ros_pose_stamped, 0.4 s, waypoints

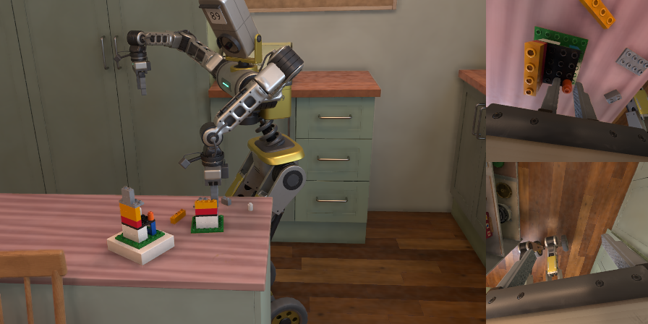R 389 -309 254, 0 0 -100, 0 -100 0, 110. L 295 468 68, 0 -1 -100, -28 -96 1, 23. Base. Camera 634 1824 725, -28 -89 -36, -95 31 -3
right_pose: {position: {x: 0.3886, y: -0.3092, z: 0.2535}, orientation: {x: -1.000, y: 0.000, z: 0.000, w: 0.000}}
right_gripper: {position: 0.1100}
left_pose: {position: {x: 0.2950, y: 0.4683, z: 0.0683}, orientation: {x: 0.990, y: -0.144, z: -0.002, w: 0.003}}
left_gripper: {position: 0.0232}
base: {forward: 0.0000, left: 0.0000, turn_left: 0.000}

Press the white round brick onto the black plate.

right_pose: {position: {x: 0.3886, y: -0.3090, z: 0.2538}, orientation: {x: -1.000, y: 0.000, z: 0.000, w: 0.000}}
left_pose: {position: {x: 0.2813, y: 0.4639, z: 0.0978}, orientation: {x: 0.990, y: -0.143, z: 0.001, w: 0.001}}
left_gripper: {position: 0.0312}
base: {forward: 0.0003, left: 0.0000, turn_left: 0.000}
